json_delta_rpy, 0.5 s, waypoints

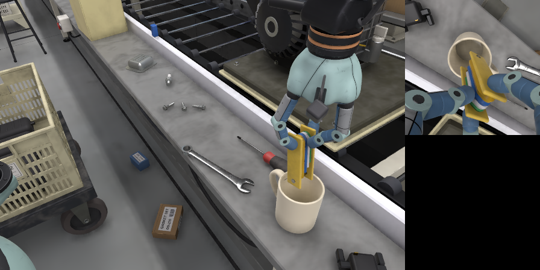R 423 343 202, -3 1 -100, -78 62 2, 22, tips 0 -6 143, 24 12 145, -21 10 145. Camera 369 -41 521, -23 73 -64, 97 24 -7

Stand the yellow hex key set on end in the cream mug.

{"arm": {"position": {"x": 2.6, "y": -0.9, "z": -83.3}, "rotation": {"roll": 4.8, "pitch": 6.1, "yaw": -0.2}, "grip": 0.05, "thumb": {"thumb_x": 0.0, "thumb_y": 5.0, "thumb_z": -3.0}, "index": {"index_x": -38.0, "index_y": -11.0, "index_z": -24.0}, "middle": {"middle_x": 38.0, "middle_y": -8.0, "middle_z": -24.0}}}
